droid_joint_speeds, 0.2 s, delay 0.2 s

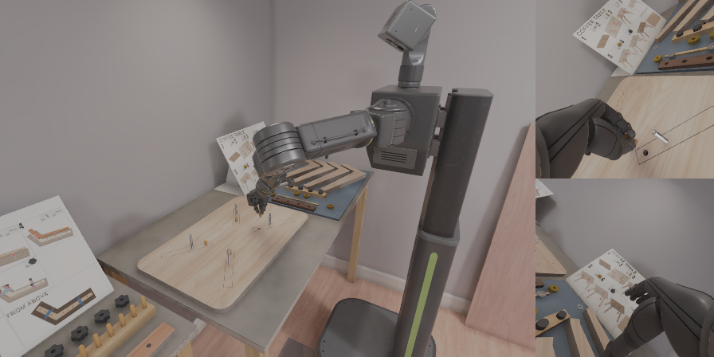R joints 84 93 -121 140 -25 -33 98, 419 -281 189, 50 15 -85, 82 25 52, 81, tips 13 -10 103, 18 89 104, 3 90 105, -11 90 102, -24 88 86. L joints 88 63 -125 120 29 -34 66, 448 191 90, 0 0 -100, -90 44 0, 1, tips 13 -32 104, 20 -44 105, 4 -47 105, -9 -35 47, -18 -35 43. Torso joints 757. Base. Camera -43 958 605, 47 -79 -39, -86 -51 -1

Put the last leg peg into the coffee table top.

[0.00, 0.00, 0.00, 0.01, 0.00, -0.01, -0.01, 0.00, 0.000, 0.000, 0.000, 0.000, 0.000, 0.000, 0.000, 0.000, 0.000, 0.000, 0.000, 0.000, 0.000, 0.000, 0.000, -0.01, 0.00, 0.00, -0.01, -0.01, 0.01, 0.01, 1.00, 0.000, 0.000, 0.000, 0.000, 0.000, 0.000, 0.000, 0.000, 0.000, 0.000, 0.000, 0.000, 0.000, 0.000, 0.000, 0.000, 0.000, 0.000, 0.00]
